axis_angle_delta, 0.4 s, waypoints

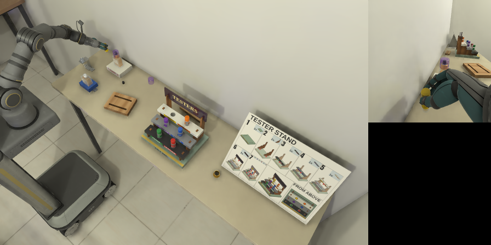R 647 87 99, 71 0 -71, 0 -100 -1, 15, tips 12 27 105, 19 54 105, 3 53 103. Base. Camera -44 -1075 1171, 44 35 -83, 63 -77 0

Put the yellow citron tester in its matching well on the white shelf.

position: -10.7 -9.2 8.9; rotation: 0.75 0.29 -0.60 3.2; gripper: 0.1; thumb: 0.0 1.2 -0.3; index: 0.0 -0.5 -0.2; middle: 0.1 -0.6 -0.3
base: 0.0 0.0 0.0
